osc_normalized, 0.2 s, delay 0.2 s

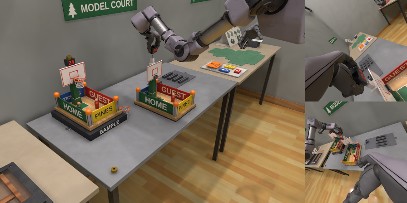R 349 -212 410, -57 67 -48, 82 38 -43, 96, tips 15 -12 123, 26 105 124, 5 106 125, -16 106 122, -40 102 103. L 649 250 356, 24 -11 -97, -34 92 -18, 44, tips 14 -18 124, 23 -76 126, 5 -77 125, -12 -43 56, -28 -40 51. Base. Camera -505 947 753, 75 -45 -49, -51 -86 1

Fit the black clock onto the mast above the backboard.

[0.000, 0.000, 0.000, 0.000, 0.000, 0.000, -1.00, 0.000, 0.000, 0.000, 0.000, 0.000, 0.000, 0.000, 0.000, 0.000, 0.000, 0.000, 0.000, 0.000, 0.000, 0.000, -0.012, 0.010, -0.066, -0.002, 0.007, 0.000, 0.40, 0.000, 0.000, 0.000, 0.000, 0.000, 0.000, 0.000, 0.000, 0.000, 0.000, 0.000, 0.000, 0.000, 0.000, 0.000, 0.000, 0.000, 0.000]
